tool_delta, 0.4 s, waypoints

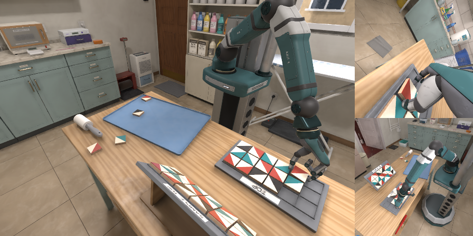R 438 515 386, -33 93 -13, 70 15 -69, 30, tips 15 16 124, 15 77 126, 7 45 63. Base. Camera 554, 0 58 82, 100 1 0

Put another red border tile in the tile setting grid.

R499499499500500500508t500494500i500507500m500498508 B500500500
